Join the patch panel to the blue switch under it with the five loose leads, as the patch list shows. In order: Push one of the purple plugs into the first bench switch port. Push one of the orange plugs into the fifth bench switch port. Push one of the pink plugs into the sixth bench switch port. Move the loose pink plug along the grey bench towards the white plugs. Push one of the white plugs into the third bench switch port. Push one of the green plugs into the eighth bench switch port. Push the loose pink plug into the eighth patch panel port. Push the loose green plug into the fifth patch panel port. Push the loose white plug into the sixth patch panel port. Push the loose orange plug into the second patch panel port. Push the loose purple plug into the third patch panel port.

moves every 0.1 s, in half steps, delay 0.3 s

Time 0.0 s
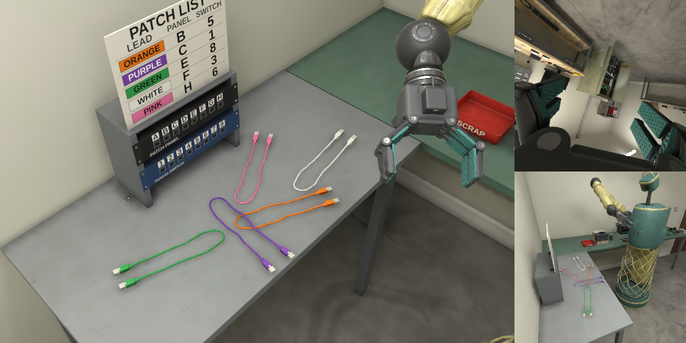C545 R560638385494542410600504495112e644564512

hold
B504500502
B515500507
B529500514
B541501521
R489504499 B550501526
R495502497 B555501526
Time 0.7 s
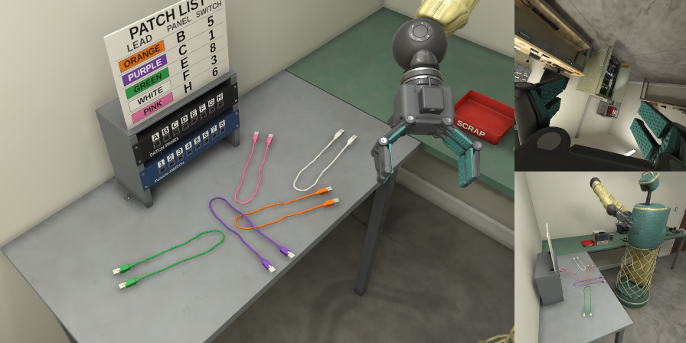C545 R557638385494543410600505496112e640564513

B557501527
B554501527
B546501523
B534501517
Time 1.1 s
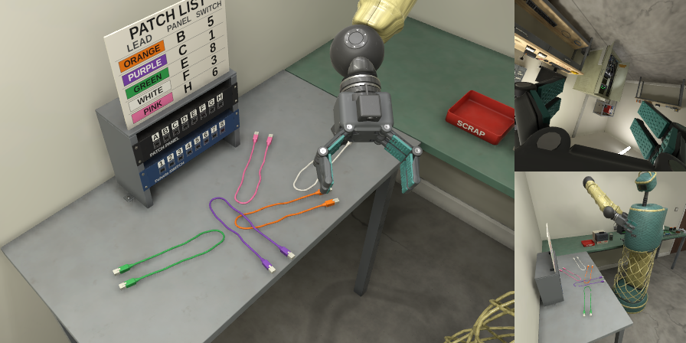C545 R534638381502542409600504504112e611564515

B521500510
hold
hold
hold
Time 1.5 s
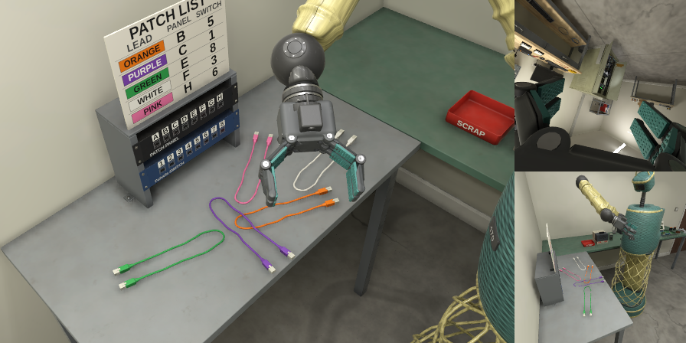C545 R516639377508542410599504510112e582564515

hold
hold
R500500500
hold
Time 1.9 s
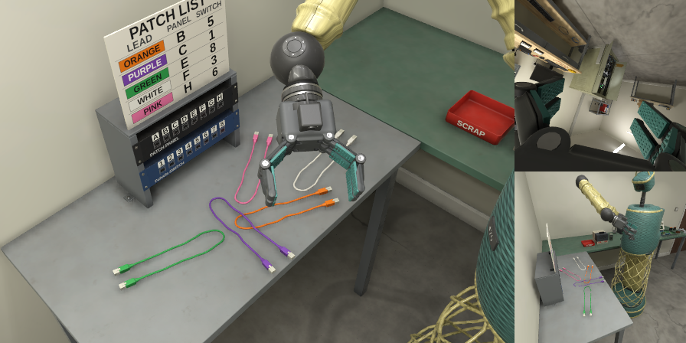C545 R516638377507542410599504510112e580564515

hold
hold
R496508520
R493518542503500503495
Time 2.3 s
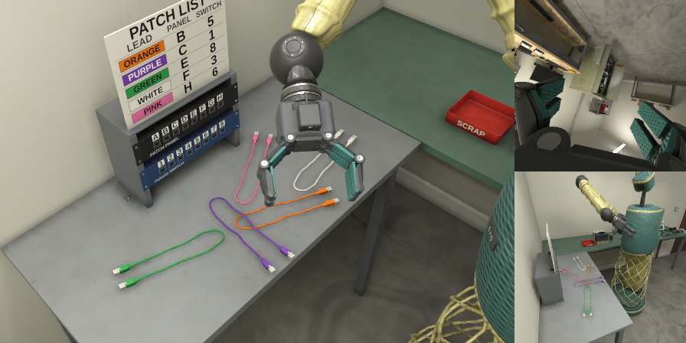C545 R516638377507542410599504510112e580564515

R491528568511500509500
R488536584520500515488
R486540591532498521500
R484542592543496528491
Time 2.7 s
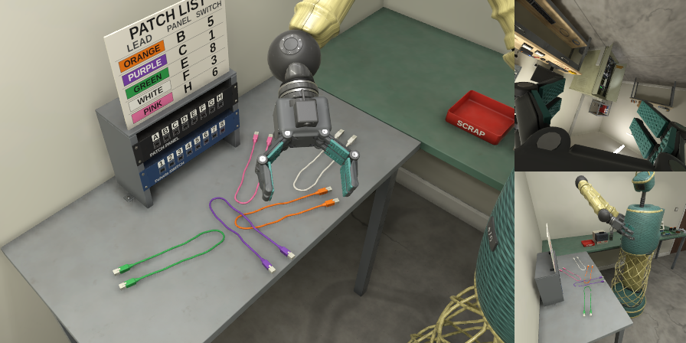C545 R515641383507544411599506510107e581565517

R483540588550494532500
R484538585555494532491
R484536585555492532500
R484538585557492532493e547426394
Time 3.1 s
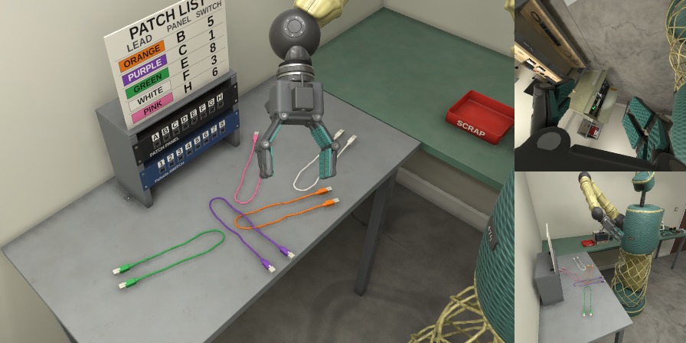C545 R512650404498565424597520515090e593557515

R485538587558492529500
R485536587558490529494
R484534585559490527500
R488532578556490524500
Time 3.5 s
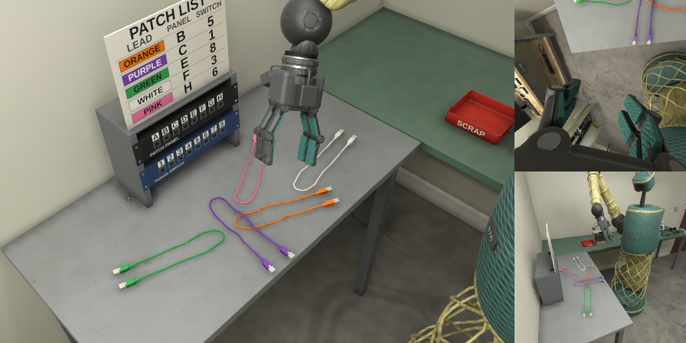C545 R508658423484587454589533531074e604541497

R491520549537494515500e501476407
R497506518e500496487
R500502506504500501500e497506524
Re497510535
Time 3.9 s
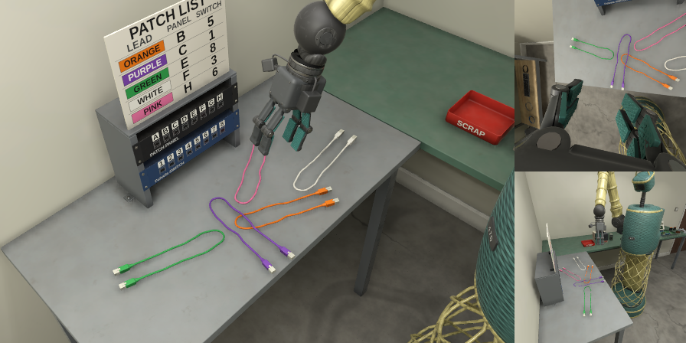C545 R505665440469594488579533551068e609529469

Re499512540
Re498512545
Re497514547
Re495516550
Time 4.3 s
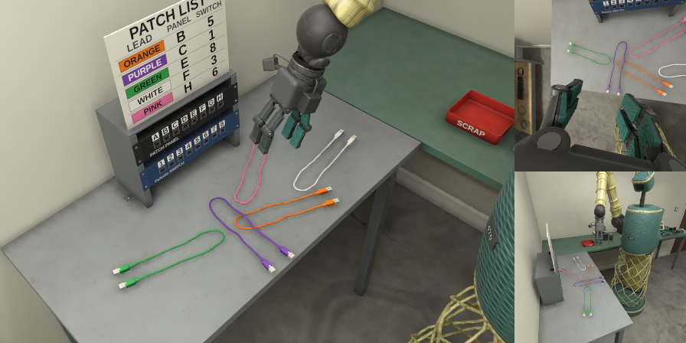C545 R505666441468594491579532552068e608530472

R500500500e496520552
Re497522554
Re495524556
Re492528559
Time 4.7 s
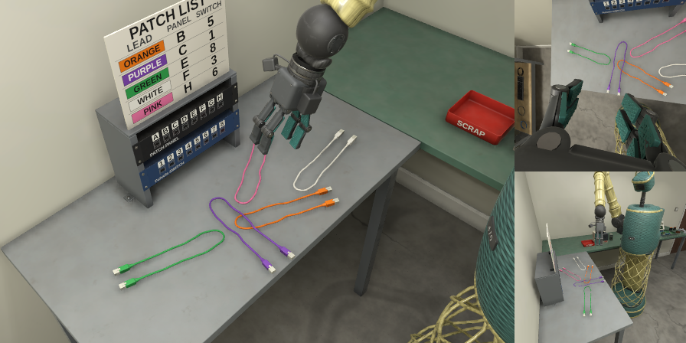C545 R505666441468594491579532552068e608533482

Re491530562
Re491534562
Re491538562
Re490542564
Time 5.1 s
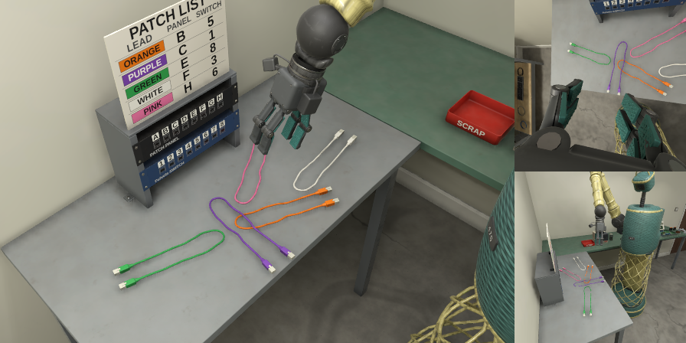C545 R505665441468594491579532552068e606538494

R500498500e488544565
Re486548566
Re485554564
Re485556562
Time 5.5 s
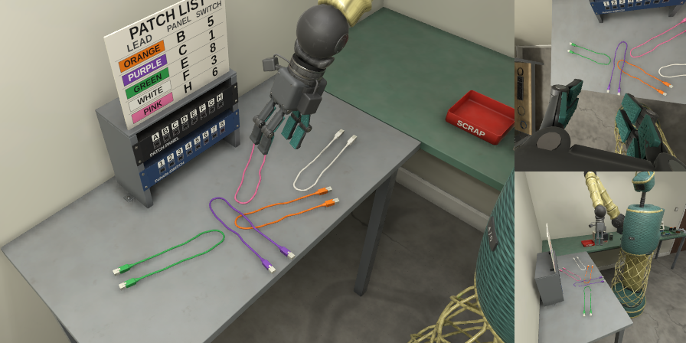C545 R505665441468594491579532552068e604547507

Re482558561
Re481560557
Re482562554
R497508518512496504497e484552541
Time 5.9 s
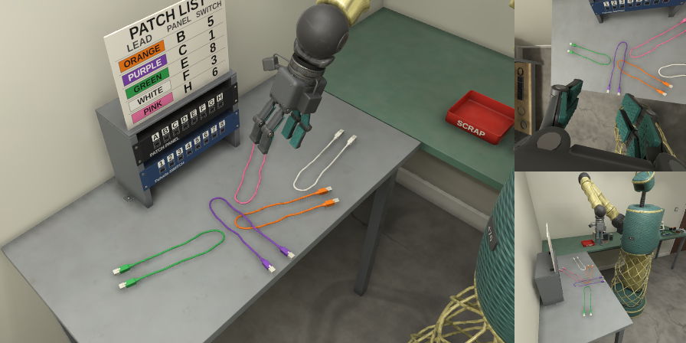C545 R505665441468594491579532552068e601558521

R490522554536492513500e489512506
R486532578552490519500e491474472
R487532582559490519500e489458453
R487534588558492517500e482462451
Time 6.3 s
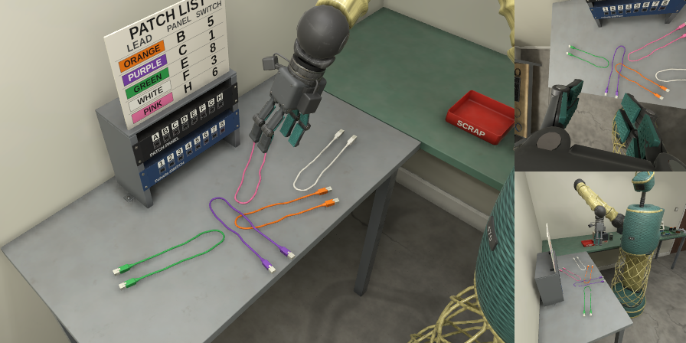C545 R504667445465594497577530556065e597570532

R486538597555492513500e475474458
R484538598547494510500e474488473
R486536591534496508500
R489530575521498506500
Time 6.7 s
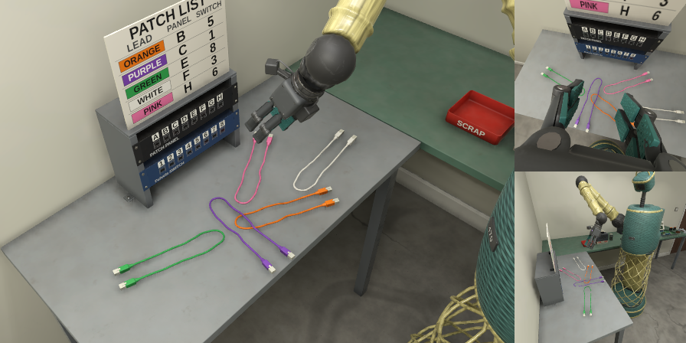C545 R501674463453582531570513570065e595565525

R492522559511500503500
R496514539506500500500
hold
R501502502
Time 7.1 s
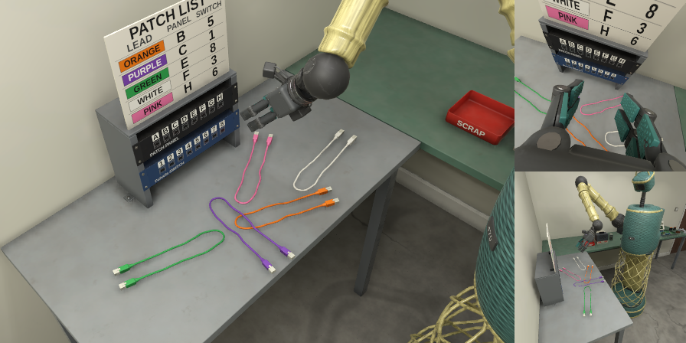C545 R498681482448571546567501574065e592565524

hold
hold
R503514482503496497500
R507528464508490493500
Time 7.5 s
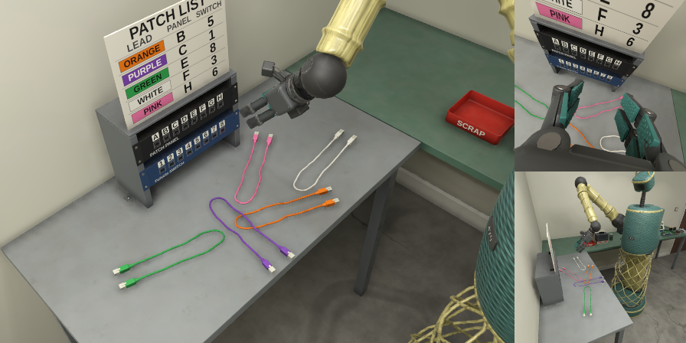C545 R497683485448571548567500574065e592566525

R506534454516478486500
R507534451524466477500
R509532457530458471500e448482439
R507528464532456470500
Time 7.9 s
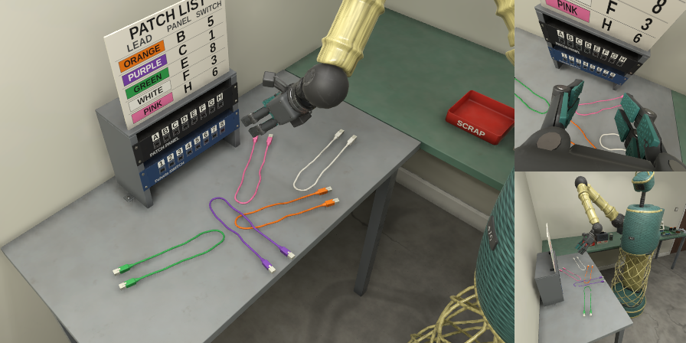C545 R498687481448570548563494577065e587566522

R506526468532454470500
R506524468534454468500
R506522468534454468500
R505522469532456470500
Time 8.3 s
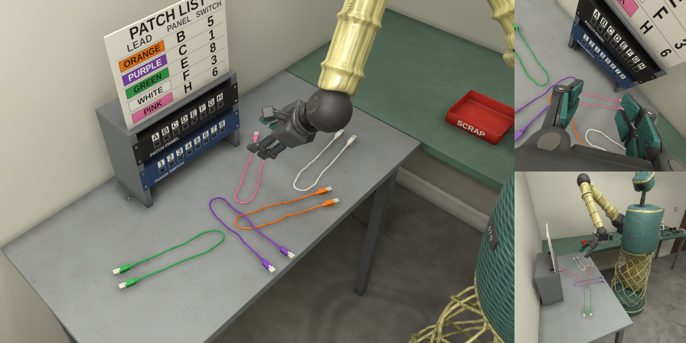C545 R500694472448570548532464588065e576562509

R505522471532454468500
R505524471529454467500
R505522471526454464500e484488444
R507522470521454461500e490488451
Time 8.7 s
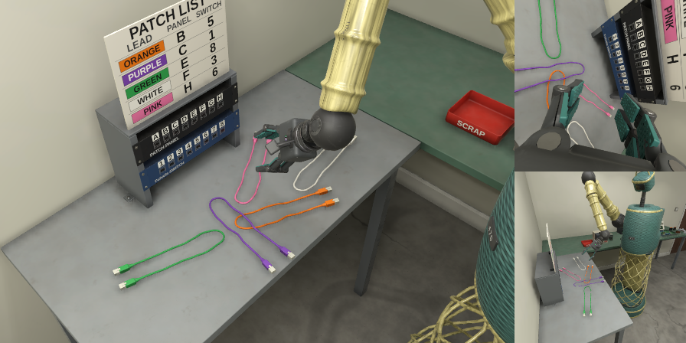C545 R501699465448570548491439579065e569557493

R506522473516454459500e498486456
R506522473512452458500e500486460
R506524473507452458500e500488468
R506524473503450459500e499492477
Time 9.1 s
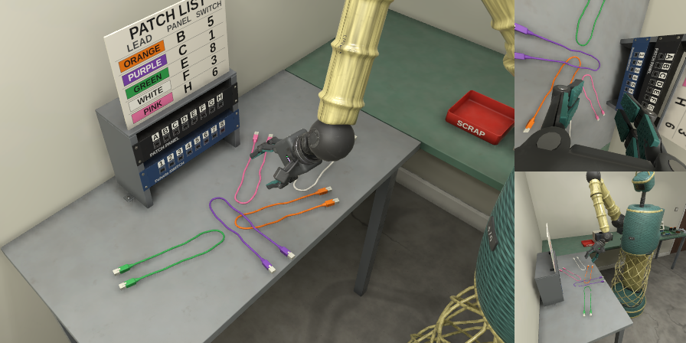C545 R502704459452576544449435556065e564554479

R505526477500448460500e499500490
R506528479498448461500e494500483
R504526482494450464500
R503524482494452468500
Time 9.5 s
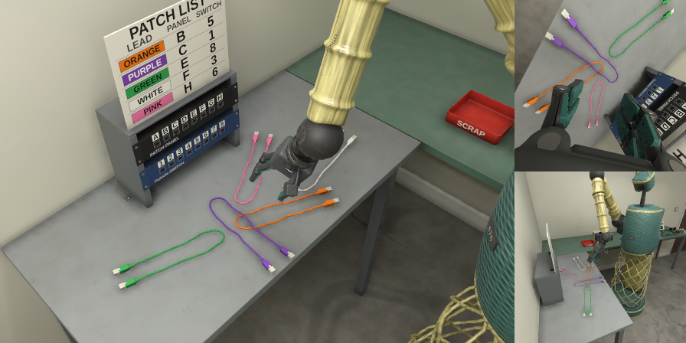C545 R503709453464587533415454527065e564552471

R502526487492450469500e488544590
R503528491488448470500e487564620
R503530491486446471500e488580635
R503532489483444474500
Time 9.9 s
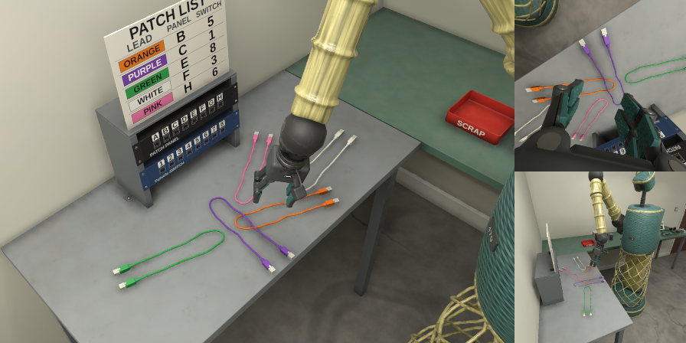C545 R504715449479596519402479494065e562554473

R504540486479444475500
R504544486475446475500
R502556487476452478500e478608581
R503568489478464484500e471594547
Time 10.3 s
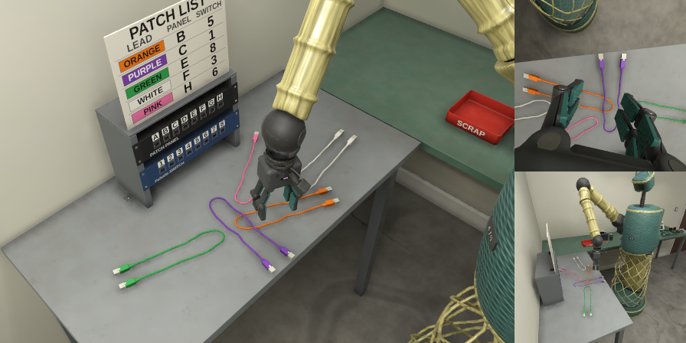C545 R505722447496600503410497456065e559570500

R504566486486478490500e470572525
R502554487
R501534491
R501514496
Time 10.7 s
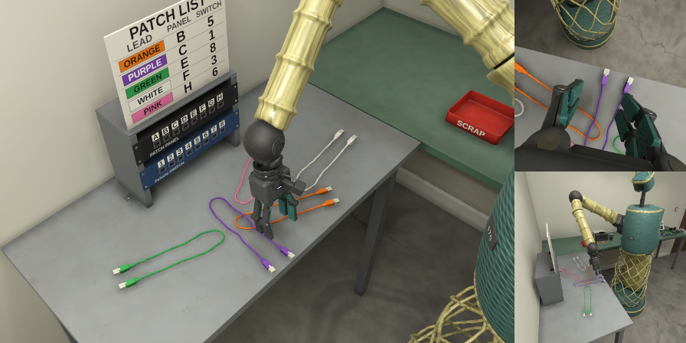C545 R506736444513598488428501431065e554593517

hold
hold
hold
hold
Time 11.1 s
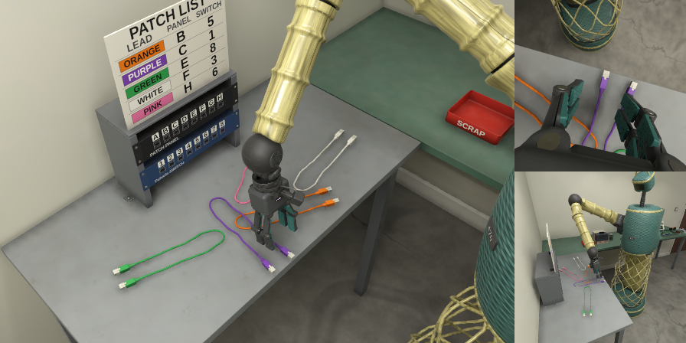C545 R506742443514598487429501429065e550599517

R502500499500500500460
R499504498501498504460
R497510499504496505460
R499510496504496505500
R499510496504496505500
R499510498504498505500
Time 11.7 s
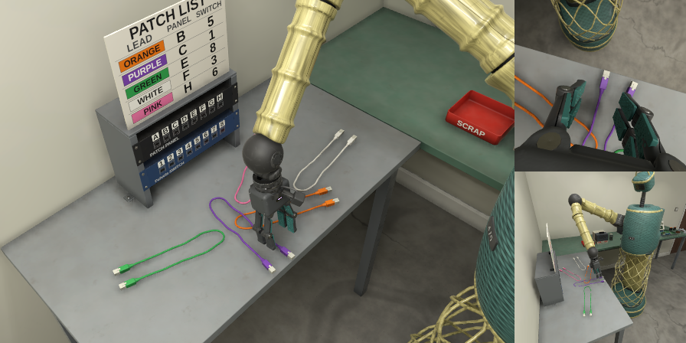C545 R506742443513598487429500429049e549599516

R500510500
R500508500
R500510500
R500510500
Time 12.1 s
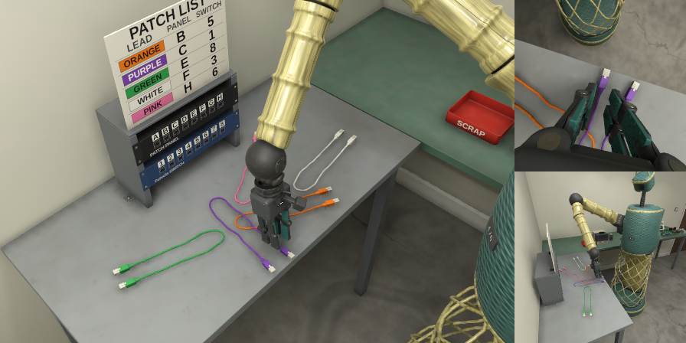C545 R505745442509599490431499427025e547597512

R501510497
R501510497
R500508500
R500508500
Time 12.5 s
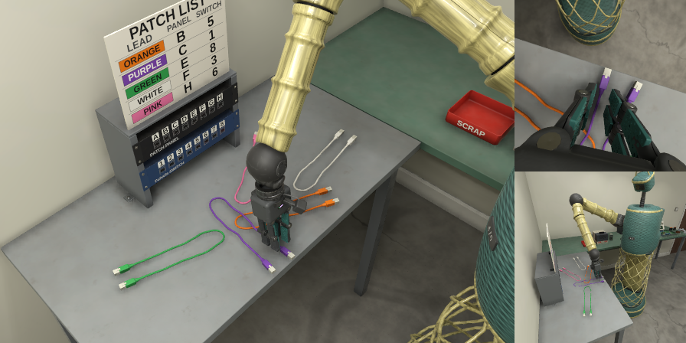C545 R505747442509599491431499427025e546598511

R500510500
R500510500
R500508500
R500508500
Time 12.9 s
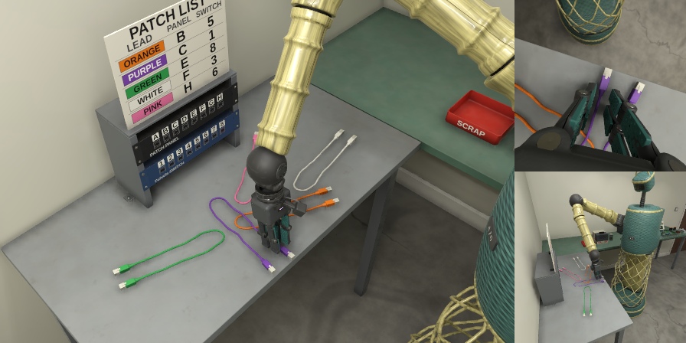C545 R505749442509599491431499427025e545599510

R499510498
R500500500
hold
hold
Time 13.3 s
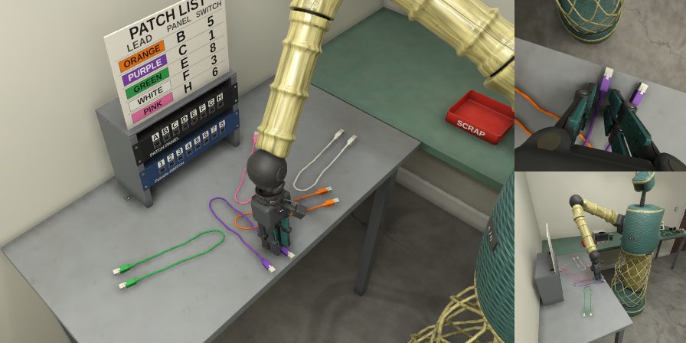C545 R505751442509599491431499427025e544600510

hold
hold
R499500498
R499500498500500500475
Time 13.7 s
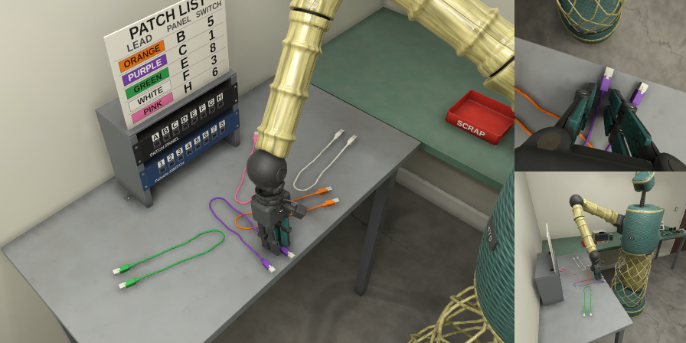C545 R505751442509599491431500427024e544600510

hold
hold
hold
hold
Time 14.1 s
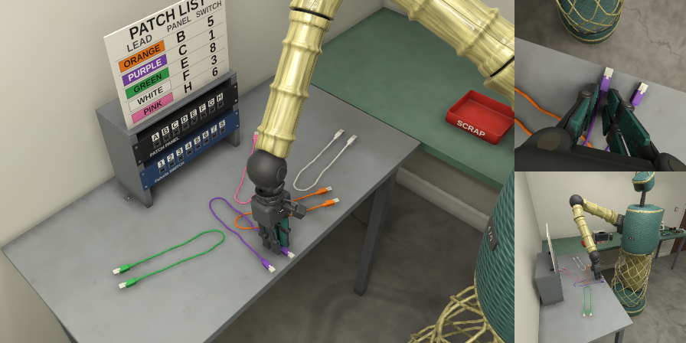C545 R505751442509599491431499427013e544600510

hold
R500488500
R500474500
R492458503
R482444508501500497500
R466430519
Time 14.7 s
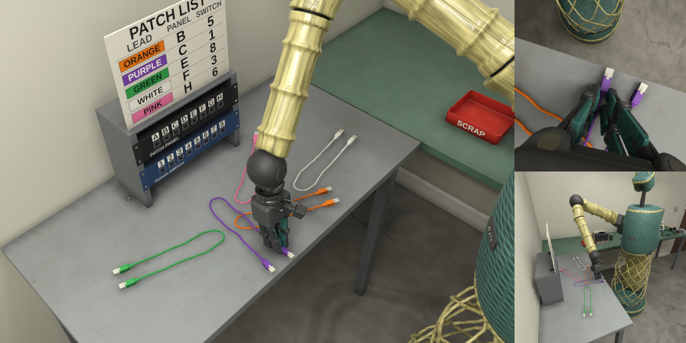C545 R505750442509599491431499427012e544600510

R449420530e539484536
R430428544
R417440555500506500500
R428460555500530500500
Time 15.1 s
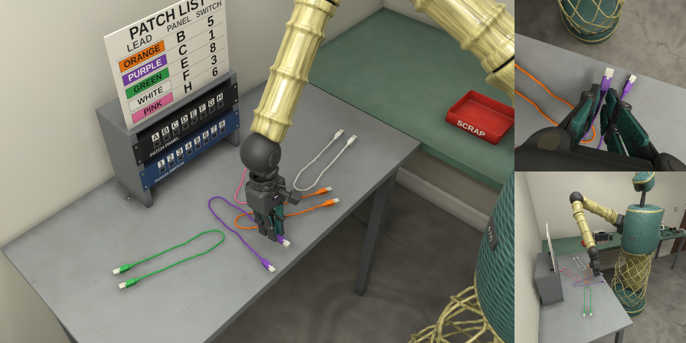C545 R501738445510599491431500427012e550594513

R449474549500554500500
R470484537500566500500e516484505
R483488531500568500500
R487492525500568500500
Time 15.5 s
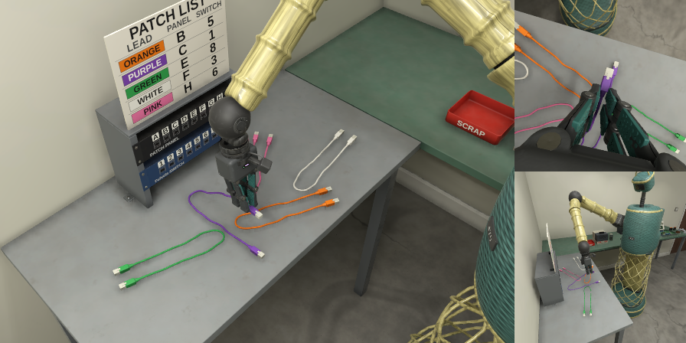C545 R485725455509599490424500434012e555594519

R492494520500568500500
R493494517500568500500
R494492515499568498500
R494492513497568499500e504464473
